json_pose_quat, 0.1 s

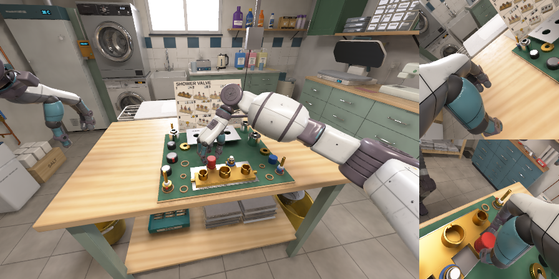R 716 -104 76, 0 0 -100, -42 91 0, 18, tips 21 31 153, 23 85 155, 9 54 93. L 722 319 236, 1 0 -100, -98 18 -1, 75, tips 21 -11 154, 30 -105 155, 6 -106 154. Base. Head -10 33. Camera 238 -14 483, 83 -14 -55, -17 -99 0
{"right": {"position": [0.716, -0.104, 0.076], "rotation": [0.001, 0.215, -0.977, 0.002], "gripper": 0.018, "thumb": [0.021, 0.031, 0.153], "index": [0.023, 0.085, 0.155], "middle": [0.009, 0.054, 0.093]}, "left": {"position": [0.722, 0.319, 0.236], "rotation": [0.000, -0.642, 0.767, -0.004], "gripper": 0.075, "thumb": [0.021, -0.011, 0.154], "index": [0.030, -0.105, 0.155], "middle": [0.006, -0.106, 0.154]}, "base": [0.000, 0.000, 0.000], "head": [-0.173, 0.577]}

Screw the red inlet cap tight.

{"right": {"position": [0.716, -0.105, 0.076], "rotation": [0.003, 0.164, -0.986, 0.006], "gripper": 0.015, "thumb": [0.021, 0.033, 0.153], "index": [0.023, 0.080, 0.154], "middle": [0.009, 0.055, 0.092]}, "left": {"position": [0.721, 0.318, 0.236], "thumb": [0.022, -0.010, 0.154], "index": [0.030, -0.106, 0.155]}, "head": [-0.173, 0.579]}
